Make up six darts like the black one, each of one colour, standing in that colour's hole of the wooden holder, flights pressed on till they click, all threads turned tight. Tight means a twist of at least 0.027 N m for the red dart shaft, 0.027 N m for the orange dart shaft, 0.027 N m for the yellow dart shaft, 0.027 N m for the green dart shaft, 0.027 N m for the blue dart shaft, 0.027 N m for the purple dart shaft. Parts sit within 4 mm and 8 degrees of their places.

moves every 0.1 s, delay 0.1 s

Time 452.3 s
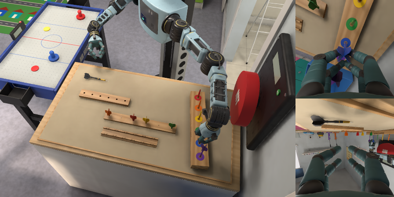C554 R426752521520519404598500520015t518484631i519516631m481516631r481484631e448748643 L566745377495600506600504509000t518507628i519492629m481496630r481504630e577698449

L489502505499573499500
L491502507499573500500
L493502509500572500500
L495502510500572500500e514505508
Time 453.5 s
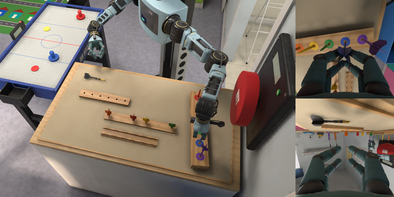C554 R426752521520519404598500520015t518484631i519516631m481516631r481484631e448749643 L561742382507600502475503403000t518507628i519492629m481496630r481504630e583699453

L500496496500466500500
L501499493500448500500
L503499491500436500500
L505499491500432500500
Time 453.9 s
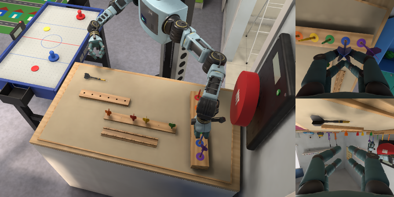C554 R426752521520519404598500520015t518484631i519516631m481516631r481484631e448749643 L561739381506600504508503400000t518507628i519492629m481496630r481504630e580699451

L507499492500431500500
L509499494500430500500
L510499496500430500500
L511499498500430500500
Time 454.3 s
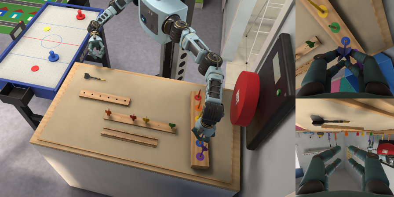C554 R426752521520519404598500520015t518484631i519516631m481516631r481484631e448749643 L563739378501600508578504438000t518507628i519492629m481496630r481504630e575698448

L512499500500431499500
L512499503500431499500
L511499505499431500500
L510499507499430500500
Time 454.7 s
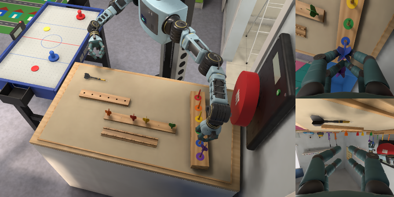C554 R426752521520519404598500520015t518484631i519516631m481516631r481484631e448749643 L567739377496600506599503515000t518507628i519492629m481496630r481504630e576698449

Re500499499 L509498509500430500500e521507513
L507498511500430501500e519510514
L505499512500430501500
L503500513500430501500
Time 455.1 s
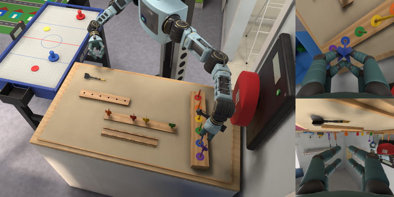C554 R426751521520519404598500520015t518484631i519516631m481516631r481484631e448748643 L570739379493600500556504583000t518507628i519492629m481496630r481504630e584699453

L501500513500430501500
L498499513500430501500
L496499512500430500500e509506508
L494499511500430500500e506506506
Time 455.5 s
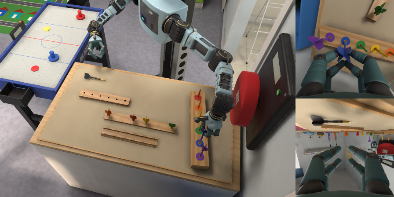C554 R426752521520519404598500520015t518484631i519516631m481516631r481484631e448748643 L570739383495600495477504597000t518507628i519492629m481496630r481504630e590702458

L492499509500430501500e503504503
L491499507500430501500e500502500
L490499505500430501500e497499497
L489499503500430500500e493500494
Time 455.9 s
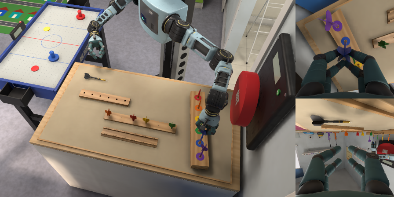C554 R426752521520519404598500520015t518484631i519516631m481516631r481484631e448748643 L568739385500600492413504549000t518507628i519492629m481496630r481504630e592704460

L488498501500430500500
L489498499500430500500
L490499496500430500500
L492499495500433500500
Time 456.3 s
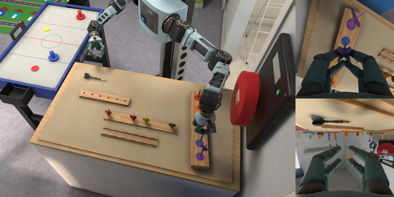C554 R426752521520519404598500520015t518484631i519516631m481516631r481484631e448748643 L564739386506600495405504469000t518507628i519492629m481496630r481504630e589703457

L494499496500453500500
L497499499499475500500
hold
hold
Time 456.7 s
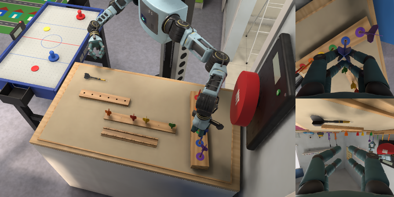C554 R426752521520519404598500520015t518484631i519516631m481516631r481484631e448748643 L562739384507600499440504420000t518507628i519492629m481496630r481504630e585701454

hold
L500498501500500500500
hold
hold
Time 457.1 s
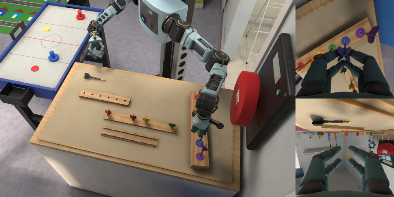C554 R426752521520519404598500520015t518484631i519516631m481516631r481484631e448748643 L562739384507600499442503419000t518507628i519492629m481496630r481504630e585701454

L501499501
hold
hold
hold
L500499502
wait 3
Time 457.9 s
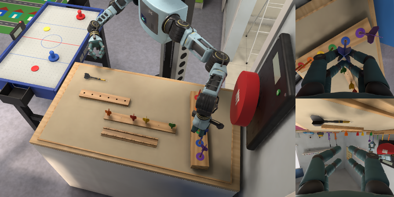C554 R426752521520519404598500520015t518484631i519516631m481516631r481484631e448748643 L562739384507600499442503419000t518507628i519492629m481496630r481504630e585701454

hold
L501501501500500499500
L501503501
L500507501
L500512501
L500517501
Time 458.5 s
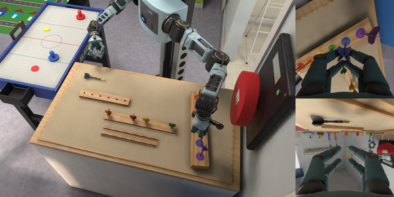C554 R426752521520519404598500520015t518484631i519516631m481516631r481484631e448748643 L562740384508600499442504419000t518507628i519492629m481496630r481504630e585701454

L501518502
L501515502500504500500
L503509505500524500500
L507508506501548500500e512506511
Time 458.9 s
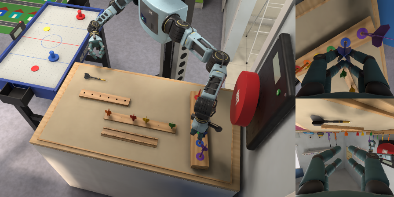C554 R426751521520519404598500520015t518484631i519516631m481516631r481484631e448748643 L562745384508600499441504419000t518507628i519492629m481496630r481504630e586701455

L511508506501566500500e515510513
L513508504502573501500
L514507502502575501500
L514507500502575500500
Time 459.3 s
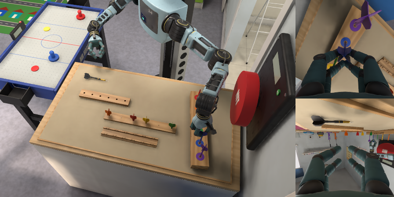C554 R426752522520518404598500520015t518484631i519516631m481516631r481484631e448748643 L564746386507600493404505471000t518507628i519492629m481496630r481504630e590704458

L514507497502575500500
L513507495502575500500e502502502
L512507492502575500500
L510507491501576500500
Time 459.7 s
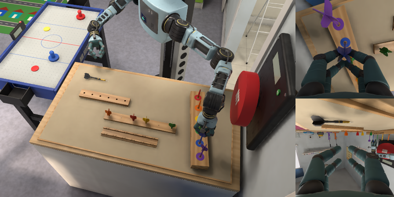C554 R426752522520518404598500520015t518484631i519516631m481516631r481484631e448748643 L568746386500600491417505555000t518507628i519492629m481496630r481504630e593704461

L507507489501576499500
L505507488501576499500
L502507487501575499500
L500507487501575499500
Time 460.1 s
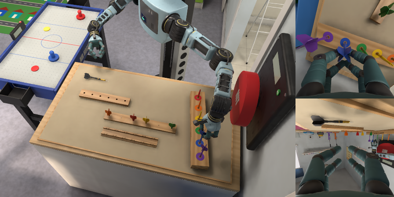C554 R426751522520518404598500520015t518484631i519516631m481516631r481484631e448748643 L570746382493600494490505599000t518507628i519492629m481496630r481504630e590703459

L497507488500575499500
L494507489500576498500
L492507491500576498500
L490507492500576498500
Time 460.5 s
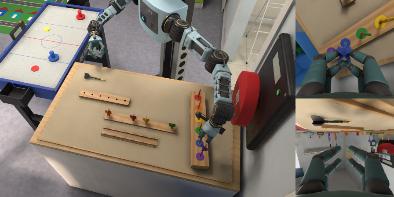C554 R426752522520518404598500520015t518484631i519516631m481516631r481484631e448748643 L569746379491600502570505571000t518507628i519492629m481496630r481504630e583700453

L490507495499576499500
L489507497499576499500
L490507500499575499500
L490507503500575499500
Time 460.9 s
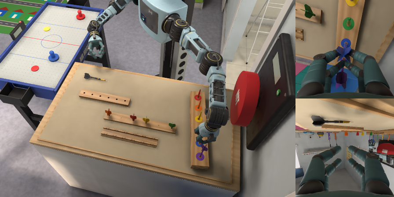C554 R426752522520518404598500520015t518484631i519516631m481516631r481484631e448748643 L565746377496600507599505490000t519507628i519492629m481496630r481504630e576698448

L491507506500575500500
L493507507500576500500
Re500500500 L495507509500576501500e518506510
L497506510500572501500
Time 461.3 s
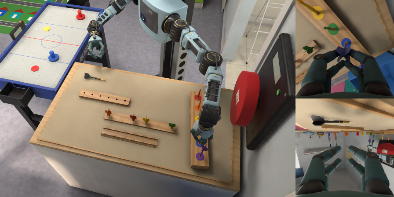C554 R426752522520518404598500520015t518484631i519516631m481516631r481484631e448748643 L562746379504600508556504417000t519507628i519492629m481496630r481504630e576698449

L499503507500551501500
L501499504500528501500
L501498501
hold
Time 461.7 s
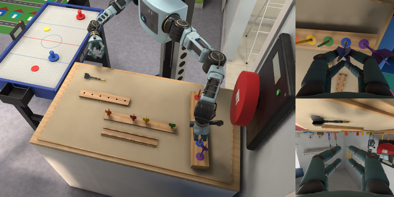C554 R426752521520518404598500520015t518484631i519516631m481516631r481484631e448748643 L561746382508600504494504400000t519507628i519492629m481496630r481504630e581700451

hold
hold
hold
hold
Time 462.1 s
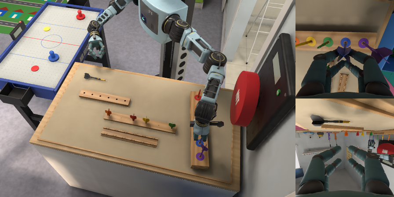C554 R426752521520519404598500520015t518484631i519516631m481516631r481484631e448748643 L561745382508600504491504400000t518507628i519492630m481496630r481504630e581700452

hold
hold
hold
hold
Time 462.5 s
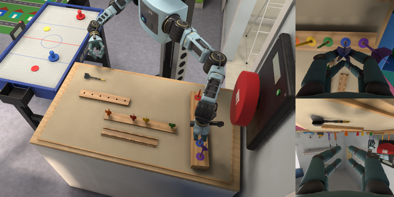C554 R426752521520519404598500520015t518484631i519516631m481516631r481484631e448748643 L561745382507600504491504400000t518507628i519492630m481496630r481504630e581700452

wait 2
Lt500479488i500534476m500533475r500467475
Lt500494497i500511495m500511494r500489494
Lt500501500i500499500m500499500r500501500
Lt500503500i500497500m500497500r500503500
Lt500505500i500495500m500494500r500506500
Lt500509501i500493500m500490500r500510500
Lt500511502i500492500
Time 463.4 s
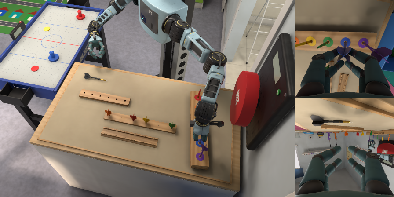C554 R426752521520519404598500520015t518484631i519516631m481516631r481484631e448748643 L561745382507600504491504400008t518512629i519487630m481491630r481509630e581700452

Lt500506502i500495501r500507501
Lt500501502i500498501m500496501
Lt500498501
L501497502
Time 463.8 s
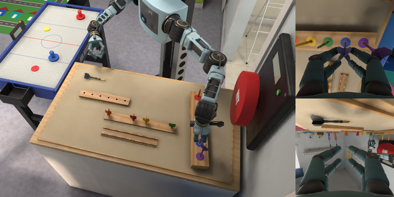C554 R426752521520519404598500520015t518484631i519516631m481516631r481484631e448748643 L561745382507600504491504400022t518519631i519481631m481483631r481517631e581700452

L500491502r500501500
L500483501
L500472501
L500465501
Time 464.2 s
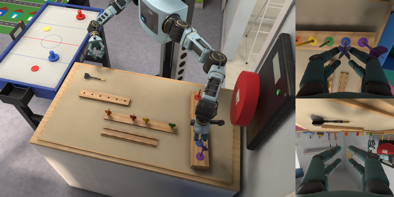C554 R426752521520519404598500520015t518484631i519516631m481516631r481484631e448748643 L561742382507600504491504400020t518518631i519482631m481482631r481518631e581699452

L497469503
L492478505500502500500
L480484510500505500500
L466486516500508501500
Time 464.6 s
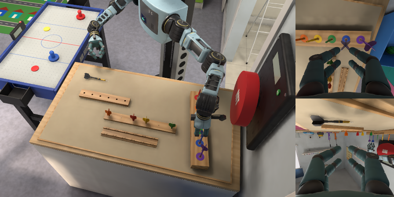C554 R426752521520519404598500520015t518484631i519516631m481516631r481484631e448748643 L560733382507600503490504401020t518518631i519482631m481482631r481518631e579698450

L450489523501511501500
L439493528501514501500
L432499531501516502500
L429503532501517502500
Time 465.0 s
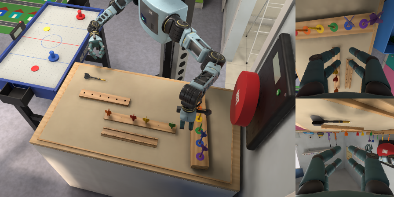C554 R426752521520519404598500520015t518484631i519516631m481516631r481484631e448748643 L543729390507600503477504403020t518518631i519482631m481482631r481518631e578698450

L429506533501516503500
L429508533501516503500
L430511533501516503500
L430513532501517502500
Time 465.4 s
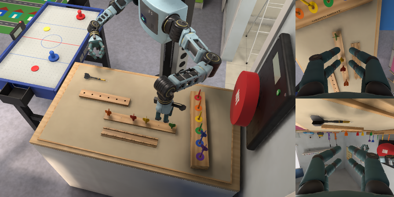C554 R426752521520519404598500520015t518484631i519516631m481516631r481484631e448748643 L519731400505600502458504409020t518518631i519482631m481482631r481518631e573697447

L430515532501517502500e466493489
L430517531500516502500e463492490
L431519531500516503500
L432521531500516503500
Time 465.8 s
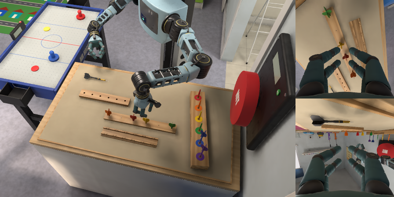C554 R426752521520519404598500520015t518484631i519516631m481516631r481484631e448748643 L495737411505600501442504419020t518518631i519482631m481482631r481518631e562695444

L433522531500516503500
L434525530500516503500
L434527530500515502500
L436529529500515502500
